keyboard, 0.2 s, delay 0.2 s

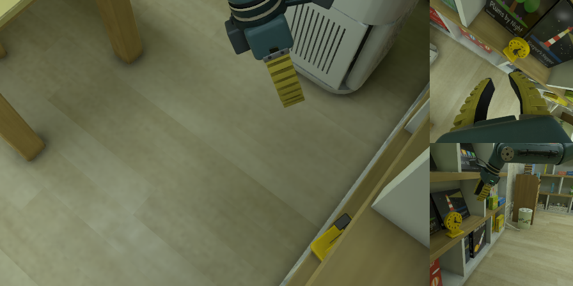R 103 586 332, 38 86 -33, 11 -40 -91, 33. Base. Camera 867, 0 92 39, 100 0 0

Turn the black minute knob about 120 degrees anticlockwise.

> f18 x1
